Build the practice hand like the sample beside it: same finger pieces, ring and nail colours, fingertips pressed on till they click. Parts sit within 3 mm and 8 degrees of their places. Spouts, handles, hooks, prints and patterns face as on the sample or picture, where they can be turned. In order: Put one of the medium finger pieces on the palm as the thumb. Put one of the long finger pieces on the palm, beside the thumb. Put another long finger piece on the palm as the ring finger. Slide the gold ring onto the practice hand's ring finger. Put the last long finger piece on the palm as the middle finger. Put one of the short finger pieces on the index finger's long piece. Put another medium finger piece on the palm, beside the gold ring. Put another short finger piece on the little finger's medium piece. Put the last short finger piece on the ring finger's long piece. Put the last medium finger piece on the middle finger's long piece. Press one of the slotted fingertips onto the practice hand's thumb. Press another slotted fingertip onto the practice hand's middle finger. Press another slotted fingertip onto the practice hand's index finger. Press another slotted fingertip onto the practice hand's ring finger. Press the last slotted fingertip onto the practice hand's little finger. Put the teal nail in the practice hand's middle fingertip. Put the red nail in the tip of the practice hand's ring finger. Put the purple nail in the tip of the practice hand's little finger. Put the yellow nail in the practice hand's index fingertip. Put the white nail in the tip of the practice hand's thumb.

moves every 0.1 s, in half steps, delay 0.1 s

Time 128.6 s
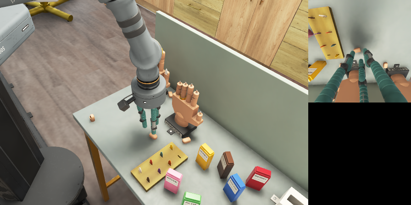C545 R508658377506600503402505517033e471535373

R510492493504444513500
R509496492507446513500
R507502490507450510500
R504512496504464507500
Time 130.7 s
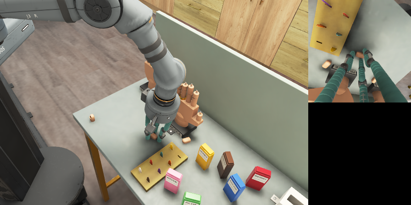C545 R511669374491599508407494464033e479551370

R500500500500500500482
hold
hold
hold
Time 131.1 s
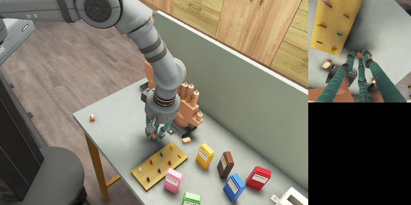C545 R511669374491599508407494464024e479551370

hold
hold
R500500500500500500492
hold
hold
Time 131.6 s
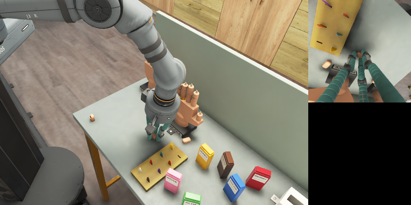C545 R511669374491599508407494464020e479551370

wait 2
R500486500
R500474500496500498500
R497474500485502489500
R496480501473504479500
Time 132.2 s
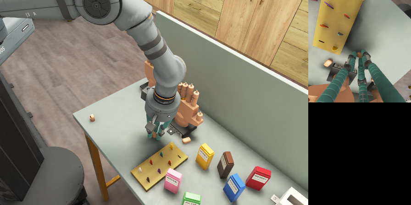C545 R511666374491599506407494464020e479548370

R496488504467506473500e460472551
R497494506469506472500e446494547
R496498504469506469500
R496498504467508468500
